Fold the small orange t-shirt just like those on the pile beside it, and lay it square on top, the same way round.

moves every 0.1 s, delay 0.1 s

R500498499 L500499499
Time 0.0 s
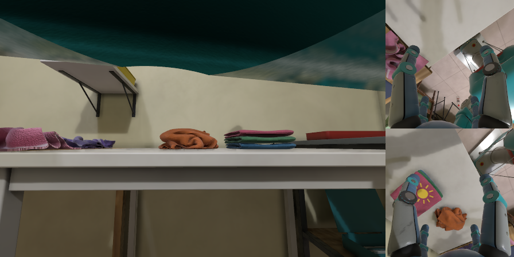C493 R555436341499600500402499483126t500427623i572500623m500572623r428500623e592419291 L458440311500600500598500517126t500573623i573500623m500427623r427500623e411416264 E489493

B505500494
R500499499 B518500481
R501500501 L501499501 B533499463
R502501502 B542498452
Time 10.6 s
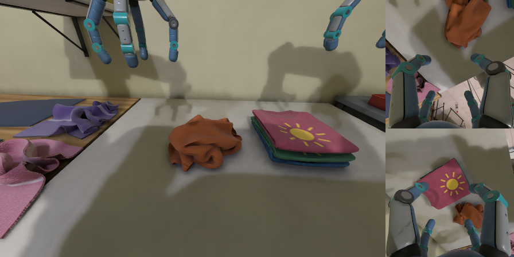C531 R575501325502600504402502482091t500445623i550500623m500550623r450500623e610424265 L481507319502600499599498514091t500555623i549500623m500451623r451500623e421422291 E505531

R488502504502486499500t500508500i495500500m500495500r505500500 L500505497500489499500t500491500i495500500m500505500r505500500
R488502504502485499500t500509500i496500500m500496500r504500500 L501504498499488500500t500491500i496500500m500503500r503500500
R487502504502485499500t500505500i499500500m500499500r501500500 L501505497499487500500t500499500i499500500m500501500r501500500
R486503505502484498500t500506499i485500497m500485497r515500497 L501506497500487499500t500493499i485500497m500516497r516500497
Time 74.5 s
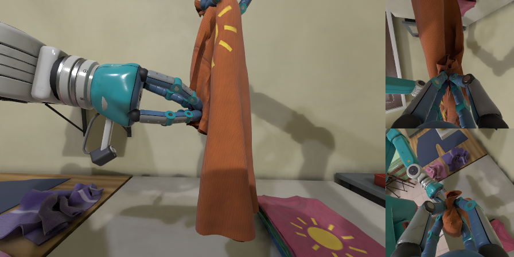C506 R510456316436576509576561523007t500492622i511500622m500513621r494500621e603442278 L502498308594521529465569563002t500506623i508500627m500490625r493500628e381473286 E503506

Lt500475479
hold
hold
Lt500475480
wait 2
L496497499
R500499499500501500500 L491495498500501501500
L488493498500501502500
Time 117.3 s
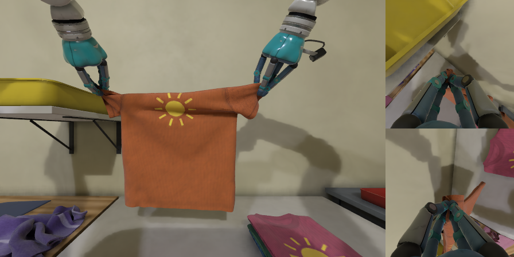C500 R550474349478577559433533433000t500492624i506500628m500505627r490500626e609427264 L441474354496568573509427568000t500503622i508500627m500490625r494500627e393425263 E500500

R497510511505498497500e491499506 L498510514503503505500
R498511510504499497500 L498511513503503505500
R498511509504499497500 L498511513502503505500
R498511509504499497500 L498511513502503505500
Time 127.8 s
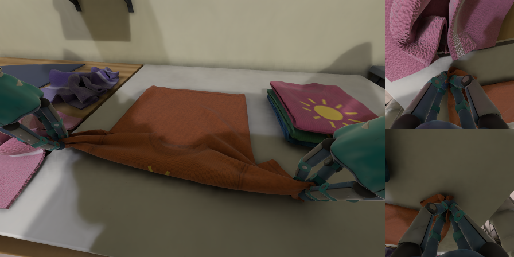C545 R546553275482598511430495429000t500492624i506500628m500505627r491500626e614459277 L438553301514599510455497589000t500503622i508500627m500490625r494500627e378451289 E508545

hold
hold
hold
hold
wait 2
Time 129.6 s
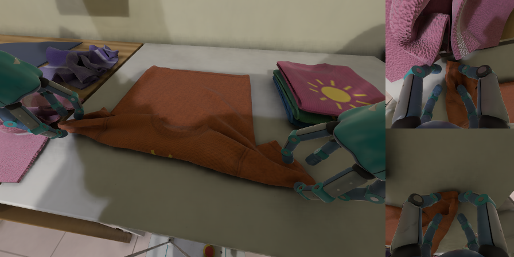C549 R546553275482598511429495429045t500471623i529500623m500529623r471500623e616461276 L439552301514599510456497590045t500529623i529500623m500471623r471500623e378451291 E509549

hold
Lr501500500
hold
hold
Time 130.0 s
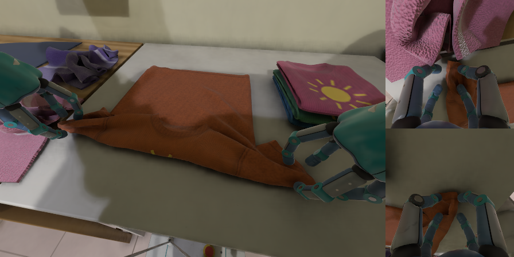C549 R546553275482598511429495429042t500472623i528500623m500528623r472500623e617463275 L439553301514599510455497590043t500528623i528500623m500472623r472500623e378451291 E509549

hold
hold
R499494497 L500494498
R499489495 L500490496
R499486495 L500486494e498490495
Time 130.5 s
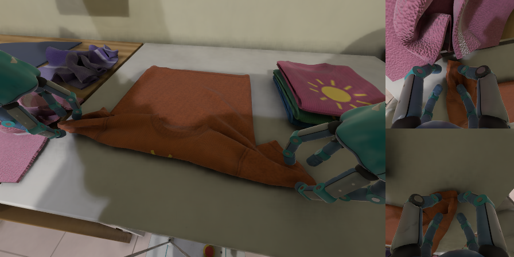C549 R546551274482598511429495429042t500472623i528500623m500528623r472500623e617462275 L439551301514599510456497590043t500528623i528500623m500472623r472500623e378450291 E509549

R499485495 L500484495
R499483496e498482500 L500483496
R499483497e480456508 L500483496
R497485498500499501500e453433513 L500485498
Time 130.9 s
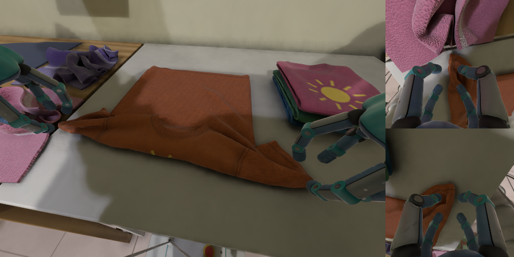C549 R545545272482598511429495429042t500472623i528500623m500528623r472500623e617457275 L439545299514599510455497590043t500528623i528500623m500472623r472500623e376446288 E509549

R500487500500500500500e445431509 L501487499
R502487501499500499500e462453500 L502488499
R500486503e480470495 L504486500
R498484504e485475493 L507483501e513478502
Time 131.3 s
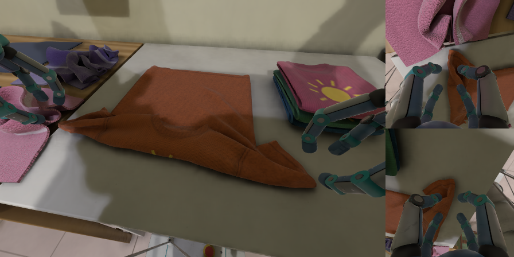C549 R545540273482598511430494429042t500472623i528500623m500528623r472500623e599431278 L440540298514599510456497590043t500528623i528500623m500472623r472500623e375443286 E509549

R496482506e489477491 L509482502e522467507
R495483508501500500500e495483492 L510483503500499500500e521471506
R494485510e499488493 L511485503e512485503
R493486511e500491494 L511486504e504496501
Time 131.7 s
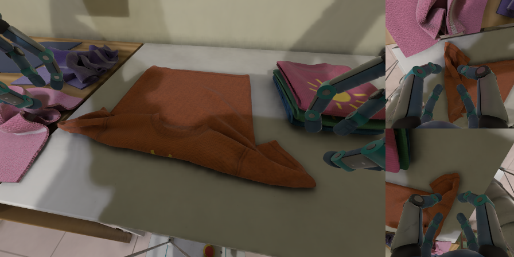C549 R543533276481598511430495429042t500472623i528500623m500528623r472500623e594422275 L444533300514599510455497589043t500528623i528500623m500472623r472500623e382432287 E509549

R494488510e500493495 L510488504e501500501
R496489509e499494496 L509489503e502500502
R498493506e499496498 L507492502e502500502
R499497502e500499500
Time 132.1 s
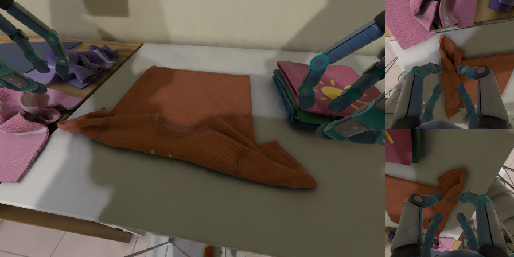C549 R541528280481598511430495429042t500472623i528500623m500528623r472500623e594418272 L448528301514599510455497589043t500528623i528500623m500472623r472500623e384431288 E509549

Re500501500
hold
R500498500t500498500i502500500m500502500r498500500 Lt500502500i501500500m500499500r498500500
R498498502498501499500t500497500i503500500m500503500r497500500e498501502 L501499501499500500500t500503500i502500500m500498500
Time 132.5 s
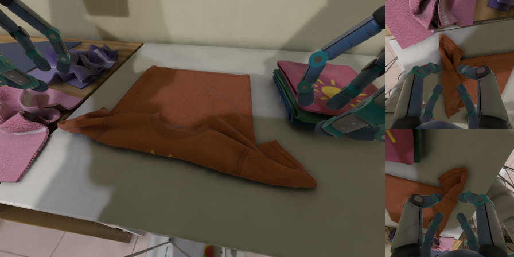C549 R541528281481598511430495429042t500472623i528500623m500528623r472500623e594417272 L448528301514599510455497589043t500528623i528500623m500472623r472500623e384431288 E509549

R495499504496503499500e496502504 L504499503497498501500r498500500e505502506
R493500506495504500500t500499500e496504505 L506499506495497501500t500501500e507504509
R492500507495504500500e498507505 L507500506494497501500e508504510
R491500507494504500500e498509507 L507500506493497501500e512503510
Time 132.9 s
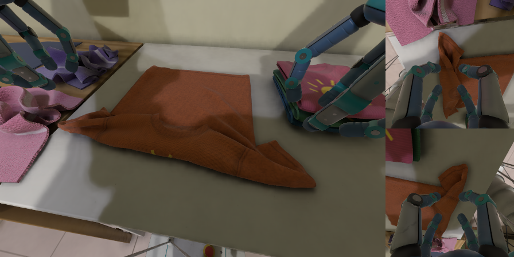C549 R539528283482598506427491433048t500469623i531500623m500530623r470500623e592418273 L450528303512599505452502588047t500530623i530500623m500470623r470500623e386432290 E509549

R490501507493505500500e498510507 L508500506493496502500e513502512
R490501508492505500500e499513509 L509501507493496502500e514502512
R490502509492505500500e501516509 L510502506492496502500
R490503509491506500500e502518510 L509503506491495502500
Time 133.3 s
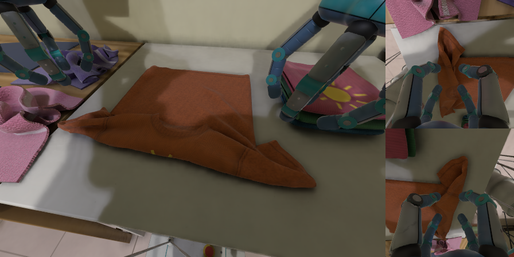C549 R534529286482598496422484440048t500469623i531500623m500531623r469500623e592423276 L454529306509599494447510584047t500530623i530500623m500470623r470500623e391432295 E509549

R490504508491506500500 L509503506491495502500
R490504508491506500500 L510504506491495502500
R490505507491507500500 L510505505491495502500
R491506507490507500500 L509505504491495502500
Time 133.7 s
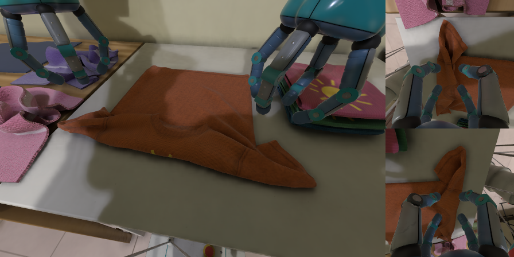C549 R530531290481597484417475450048t500469623i531500623m500531623r469500623e592431280 L458531308507598481440519578047t500530623i530500623m500470623r470500623e398435300 E509549

R491507507490506500500 L509506504490495502500
R492508507491506500500 L509507503490495502500
R493508506491506500500 L508508502491495502500
R494508505491506500500 L507508501492496502500
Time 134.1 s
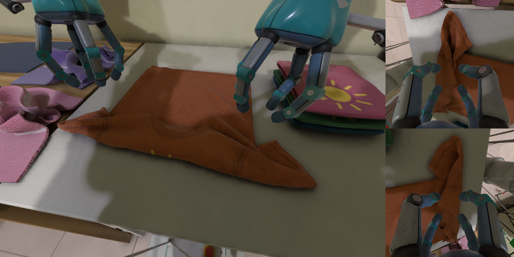C549 R526534293479593471413469463048t500469623i531500623m500531623r469500623e591440284 L462534310505594467434528570047t500530623i530500623m500470623r470500623e403441305 E509549

R494508504492506500500 L507508501492496501500
R494510504492506500500 L507510500492496501500
R495512503493506500500 L506513500492496502500
R497515502493505500500 L505515500493496502500
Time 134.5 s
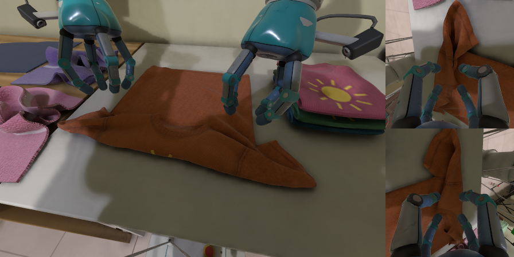C549 R524539295475589461410464475048t500469623i531500623m500531623r469500623e589449287 L465539310505589456429535561047t500530623i530500623m500470623r470500623e408447309 E509549

R497517502494504500500 L505517499494496502500
R497517501494504500500 L504517499495497501500
R498516501495504500500 L503515499495497501500
R499510500497502500500 L502509499
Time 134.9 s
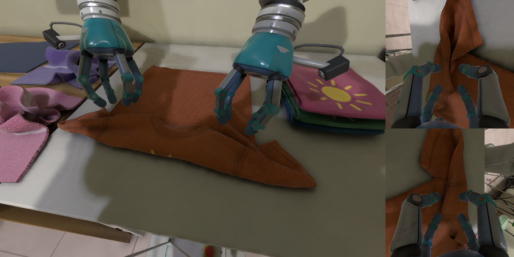C549 R522547296472585455409462485048t500469623i531500623m500531623r469500623e587458289 L467547310505585448425538554047t500530623i530500623m500470623r470500623e413455312 E509549

R500503500 L501503499
L500500499500500500500
hold
hold
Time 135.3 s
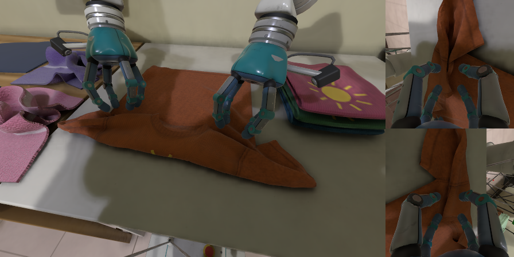C549 R522549296472584453409462486048t500469623i531500623m500531623r469500623e587461290 L468549310505584446424539553047t500530623i530500623m500470623r470500623e414458312 E509549

hold
L500500499
L500502499
L499502500
L499502500
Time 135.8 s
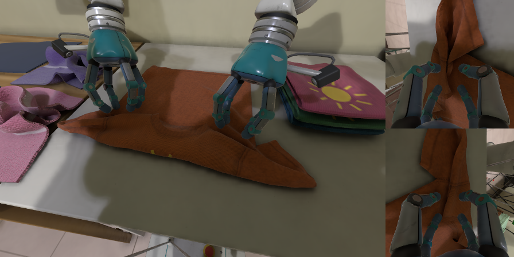C549 R522549296472584453409462486048t500469623i531500623m500531623r469500623e587461290 L468550310505584446424539553047t500530623i530500623m500470623r470500623e414459312 E509549

L500502499
L500502499
L500501499
L500501499
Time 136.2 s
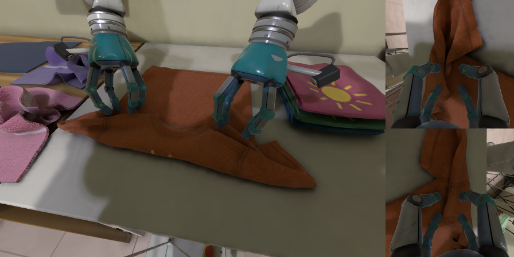C549 R522549296472584454409462486048t500469623i531500623m500531623r469500623e587461290 L468551310505584446424539553047t500530623i530500623m500470623r470500623e415460313 E509549

L500502499
L500502499
L500502499
L500502499
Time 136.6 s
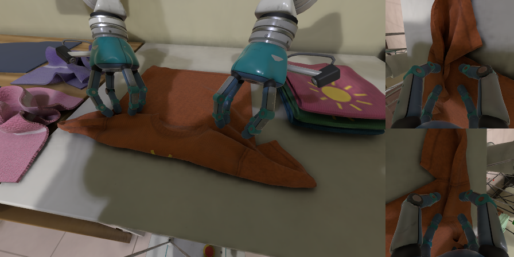C549 R522549296472584454409462486048t500469623i531500623m500531623r469500623e587461289 L468552310505584446424539553047t500530623i530500623m500470623r470500623e415461313 E509549

L500502499
L499502500
L499501500
L500500499
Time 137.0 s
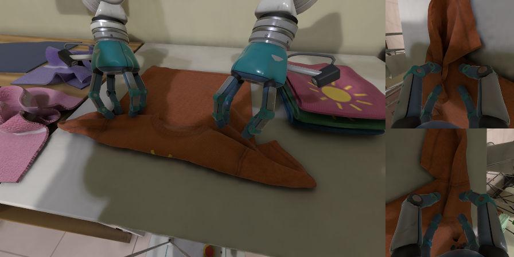C549 R522549296472584454409462486048t500469623i531500623m500531623r469500623e587461290 L468554310505584446424539553047t500530623i530500623m500470623r470500623e415462313 E509549

hold
Lr499500500
hold
Lt500501500
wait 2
Lr499500500
hold
R500499499
R500500499 Lt500501501
R500502499
R500502499
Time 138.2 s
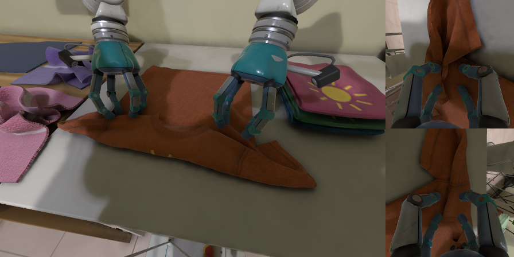C549 R522549296472584454409462486048t500469623i531500623m500531623r469500623e587461290 L468554310505584446424539553047t500530623i530500623m500470623r470500623e415462313 E509549

R500502500
R500502500
R500502499
R499502499
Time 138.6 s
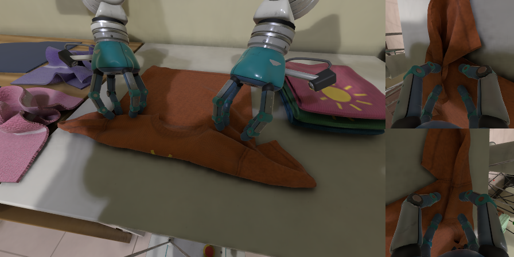C549 R522550296472584454409462486048t500469623i531500623m500531623r469500623e586463290 L468554310505584446424539553047t500530623i530500623m500470623r470500623e415462313 E509549

R499502499 Lr499500501
R500502499
R500502499
R500502499
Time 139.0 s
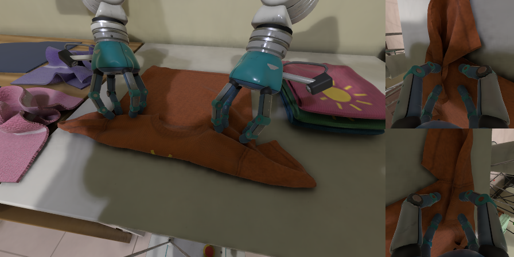C549 R522552296472584454409462486048t500469623i531500623m500531623r469500623e586464290 L468554310505584446424539553047t500530623i530500623m500470623r470500623e415462313 E509549

R500502499 Lt500502500
R500502499 Lr498500500
R500502499
R500498499 L500499499
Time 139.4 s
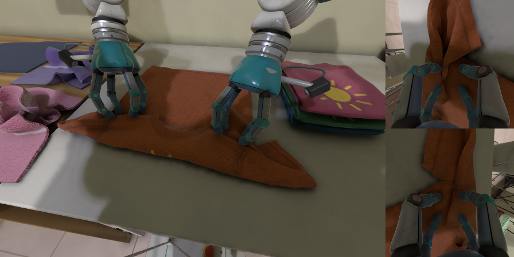C549 R522553296472584454409462486047t500470623i531500623m500531623r470500623e586465290 L468554310505584446424539553047t500531623i530500623m500470623r470500624e415462313 E509549

Lt500501500
hold
hold
Lr499500500
Rt500499500
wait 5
R499497499 L501497499
